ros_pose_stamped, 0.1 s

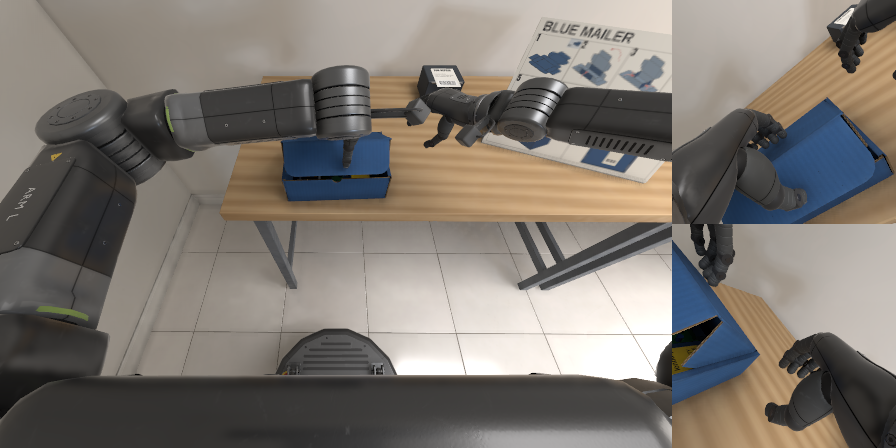R 571 -201 991, 34 19 -92, 76 52 39, 49, tips 15 15 124, 21 79 125, 4 79 125, -13 80 121, -27 82 110. L 500 -24 1013, 19 0 -98, -98 0 -19, 72, tips 15 -3 124, 21 -90 125, 4 -90 125, -13 -90 122, -27 -89 109. Base. Head 0 55. Camera 88 -2 1355, 53 0 -85, 0 -100 0
right_pose: {position: {x: 0.5715, y: -0.2014, z: 0.9911}, orientation: {x: 0.460, y: 0.866, z: 0.167, w: 0.107}}
right_gripper: {position: 0.0489}
right_thumb: {thumb_x: 0.0150, thumb_y: 0.0149, thumb_z: 0.1243}
right_index: {index_x: 0.0208, index_y: 0.0787, index_z: 0.1254}
right_middle: {middle_x: 0.0043, middle_y: 0.0787, middle_z: 0.1251}
right_ring: {ring_x: -0.0127, ring_y: 0.0796, ring_z: 0.1214}
right_little: {little_x: -0.0271, little_y: 0.0816, little_z: 0.1097}
left_pose: {position: {x: 0.4996, y: -0.0242, z: 1.0133}, orientation: {x: -0.703, y: 0.705, z: -0.065, w: 0.069}}
left_gripper: {position: 0.0718}
left_thumb: {thumb_x: 0.0149, thumb_y: -0.0031, thumb_z: 0.1242}
left_index: {index_x: 0.0207, index_y: -0.0898, index_z: 0.1255}
left_middle: {middle_x: 0.0041, middle_y: -0.0899, middle_z: 0.1254}
left_ring: {ring_x: -0.0129, ring_y: -0.0900, ring_z: 0.1216}
left_little: {little_x: -0.0265, little_y: -0.0885, little_z: 0.1093}
base: {forward: 0.0000, left: 0.0000, turn_left: 0.000}
head: {pan: -0.002, tilt: 0.959}

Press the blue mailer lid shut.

right_pose: {position: {x: 0.5864, y: -0.1975, z: 0.9894}, orientation: {x: 0.435, y: 0.880, z: 0.160, w: 0.101}}
right_gripper: {position: 0.0490}
right_thumb: {thumb_x: 0.0155, thumb_y: 0.0146, thumb_z: 0.1243}
right_index: {index_x: 0.0208, index_y: 0.0781, index_z: 0.1254}
right_middle: {middle_x: 0.0043, middle_y: 0.0780, middle_z: 0.1250}
right_ring: {ring_x: -0.0126, ring_y: 0.0795, ring_z: 0.1214}
right_little: {little_x: -0.0271, little_y: 0.0818, little_z: 0.1097}
left_pose: {position: {x: 0.5003, y: -0.0239, z: 1.0126}, orientation: {x: -0.703, y: 0.705, z: -0.066, w: 0.069}}
left_gripper: {position: 0.0701}
left_thumb: {thumb_x: 0.0145, thumb_y: -0.0049, thumb_z: 0.1245}
left_index: {index_x: 0.0206, index_y: -0.0900, index_z: 0.1254}
left_middle: {middle_x: 0.0040, middle_y: -0.0901, middle_z: 0.1255}
left_ring: {ring_x: -0.0129, ring_y: -0.0897, ring_z: 0.1216}
left_little: {little_x: -0.0274, little_y: -0.0921, little_z: 0.1079}
base: {forward: 0.0002, left: -0.0001, turn_left: 0.000}
